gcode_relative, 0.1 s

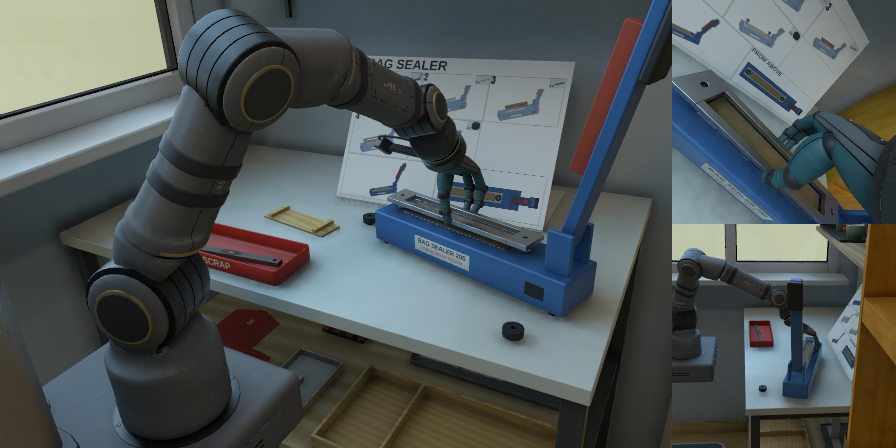R 520 -175 87, 0 -1 -100, 96 -29 0, 41, tips 13 12 105, 18 65 105, 3 66 105. Base. Camera -280 -479 484, 75 50 -43, 53 -85 -7

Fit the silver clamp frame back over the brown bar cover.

G91 G1 X0.0 Y0.0 Z-2.1 A0.0 B0.0 C0.0 S26.7
